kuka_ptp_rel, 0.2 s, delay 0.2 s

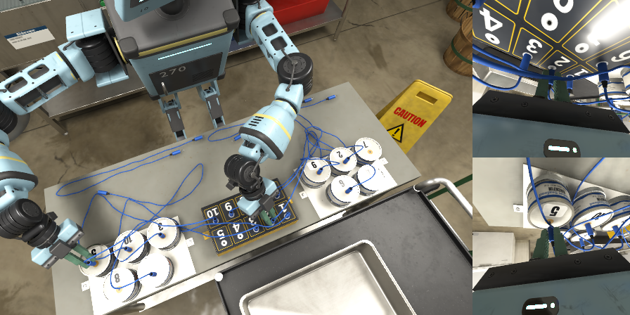R joints 123 70 -105 84 106 -49 -21, 604 -455 96, 51 28 -81, -48 87 0, 12. L joints 118 5 -104 64 64 -76 89, 686 62 82, 53 23 -82, -40 92 -1, 12. Torso joints 431. Base. Camera 825 -92 876, -41 15 -90, 37 93 -1

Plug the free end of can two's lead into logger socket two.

R: PTP_REL {A1 -0.02, A2 -0.16, A3 0.02, A4 -0.21, A5 0.08, A6 -0.04, A7 -0.07}
R: GRIP(0.0)
L: PTP_REL {A1 -0.89, A2 -0.40, A3 -0.17, A4 -0.87, A5 -0.55, A6 0.61, A7 0.00}
L: GRIP(0.0)
